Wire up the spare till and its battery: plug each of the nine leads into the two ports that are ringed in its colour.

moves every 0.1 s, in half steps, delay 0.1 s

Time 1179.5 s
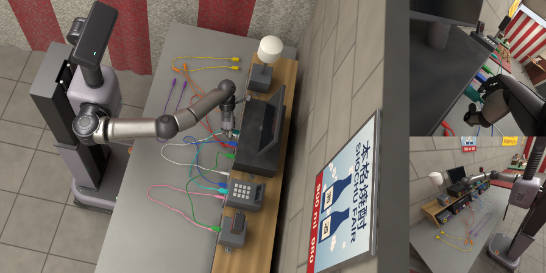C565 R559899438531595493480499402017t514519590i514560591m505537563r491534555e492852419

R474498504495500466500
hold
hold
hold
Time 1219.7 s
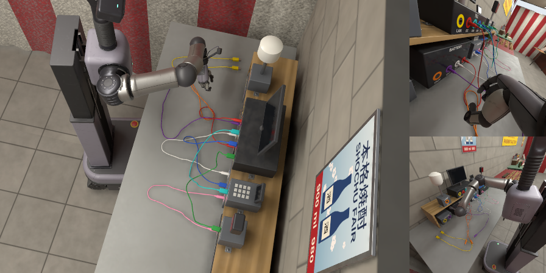C565 R540922509546589493483501401015t514520591i514559591m505537562r491534555e509848473

B506482551
B508480561
B509477568
B510475574
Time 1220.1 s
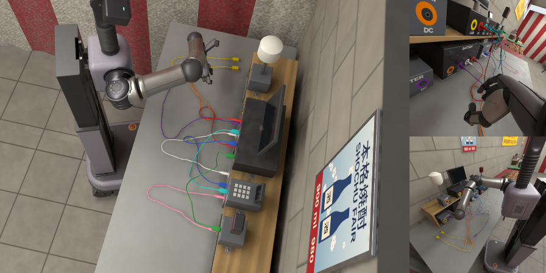C565 R540922520546589501500501400015t514520591i514559591m505537562r491534555e516848480

B510474577
B510475577
R500500500 B509476574
B509477570
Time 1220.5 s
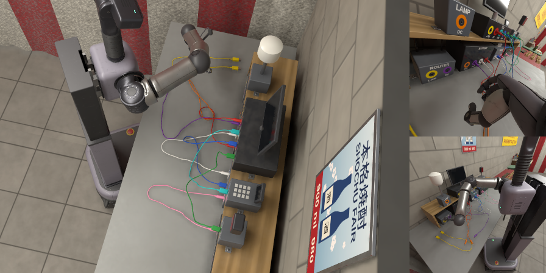C565 R538922536545589511522501403015t514520591i514559591m505537562r491534555e522848491

B508479563
B507482554
B505486542
B503490530
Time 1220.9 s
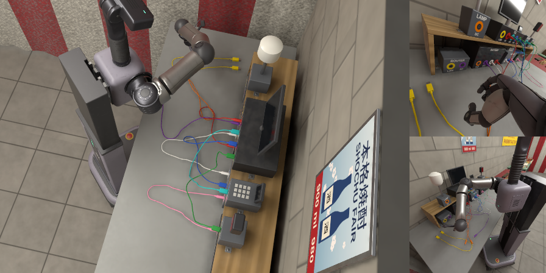C565 R534922545542589518537501407015t514520591i514559591m505537562r491534555e525848498

B502495516
hold
hold
hold
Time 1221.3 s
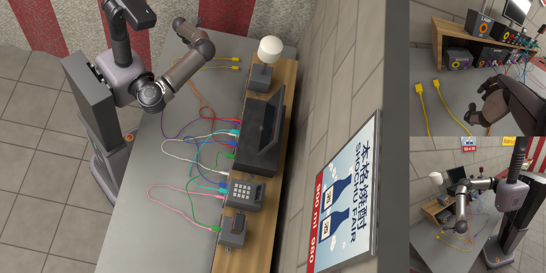C565 R533922548542589519541501409015t514520591i514559591m505537562r491534555e526848502

hold
hold
R481500494500478500500
R460502489500452500500
R435506483500420497500
